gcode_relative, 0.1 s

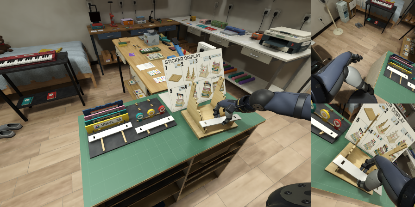R 443 -469 84, 0 0 -100, 100 -2 0, 29, tips 15 22 124, 24 67 125, 6 65 125, -10 43 56, -22 41 51. L 376 333 361, 24 -58 -77, -59 -72 36, 96, tips 15 12 123, 21 -106 124, 4 -106 125, -13 -107 122, -28 -104 102. Base. Head -20 41. Camera 129 -29 572, 71 -25 -66, -34 -94 0

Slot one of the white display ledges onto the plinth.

T1 G91 G1 X4.4 Y0.4 Z-1.8 A-0.7 B-0.3 C1.0 S14.2
